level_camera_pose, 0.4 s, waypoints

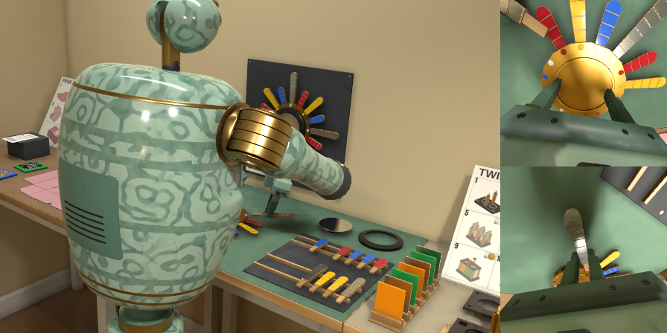R 86 624 1471, -27 96 -2, 6 0 -100, 17. L -51 639 1508, 0 100 0, -91 0 -42, 81. Base. Camera 667, 1 31 95, 100 -5 0
R521656618473596498506500400017 L487660627500600500409500458081 B500500500

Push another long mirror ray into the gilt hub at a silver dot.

R521659625474597502493501400000 L487660627500600500409500458087
